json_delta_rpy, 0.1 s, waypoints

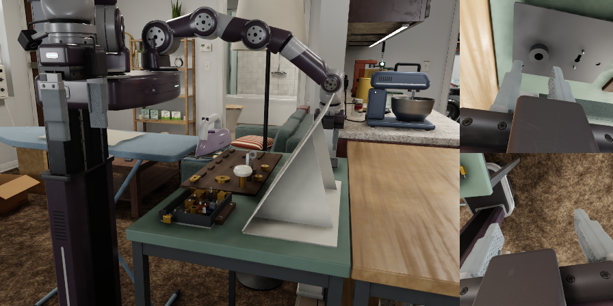R 189 -477 248, 1 1 -100, 0 -100 -1, 94. L 616 259 77, 3 24 -97, -99 10 0, 36. Base. Camera 532 -983 352, -19 95 -25, 98 20 1

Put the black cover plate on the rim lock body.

{"right": {"position": {"x": -0.1, "y": 0.1, "z": -0.1}, "rotation": {"roll": -0.6, "pitch": 0.3, "yaw": -0.1}}, "left": {"position": {"x": -0.2, "y": 0.1, "z": -1.9}, "rotation": {"roll": -0.4, "pitch": 0.3, "yaw": 0.4}}, "base": {"forward": 0.6, "left": 0.2, "turn_left": 0.0}}
